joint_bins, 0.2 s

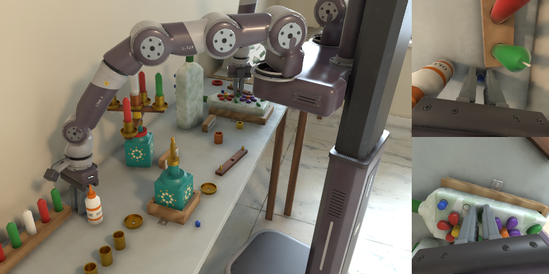R joints 2 45 33 94 0 7 -132, 408 -199 74, 1 0 -100, -76 -65 0, 13. L joints 51 92 -10 63 -10 30 -133, 379 618 15, 0 14 -99, 100 -1 0, 18. Torso joints 808. Base. Camera -341 1036 659, 52 -70 -49, -80 -60 2

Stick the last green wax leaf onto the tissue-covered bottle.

128 128 127 129 125 128 131 76 128 128 128 128 128 128 128 32 128 128 128 128
